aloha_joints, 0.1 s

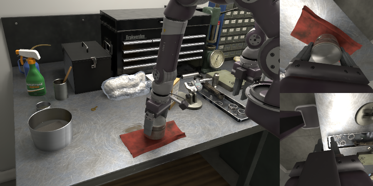R joints -35 25 27 116 1 11 -62, 313 -14 1053, 0 1 -100, 100 9 0, 28. L joints 22 38 44 92 -16 2 21, 382 318 949, 8 4 -100, -45 89 0, 83. Torso joints 900. Camera -241 704 1483, 78 -40 -48, -43 -90 4
[0.376, 0.662, 0.763, 1.601, -0.276, 0.027, 0.371, 0.89, -0.603, 0.444, 0.477, 2.019, 0.025, 0.193, -1.086, 0.29, 0.900]

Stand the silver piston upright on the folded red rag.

[0.375, 0.669, 0.818, 1.536, -0.291, 0.026, 0.387, 0.78, -0.603, 0.444, 0.478, 2.020, 0.025, 0.191, -1.088, 0.29, 0.900]
